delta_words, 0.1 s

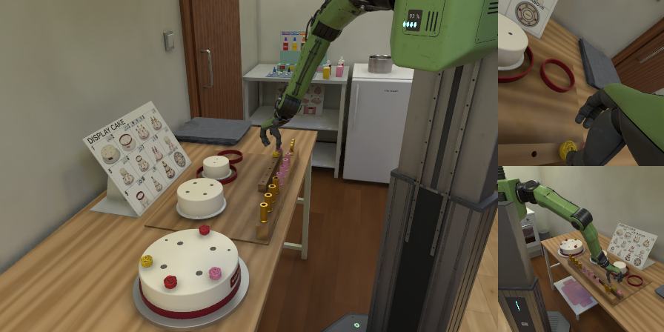R 78 577 1369, 12 98 13, -68 -1 74, 43, tips 15 18 124, 23 76 126, 7 76 125, -10 40 65. Base. Camera 676, -1 44 90, 100 3 0

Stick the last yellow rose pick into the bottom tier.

R right 14 down 10 away 7 cw 1 open 1t500500500i500500500m500500500r500500500 B500500500
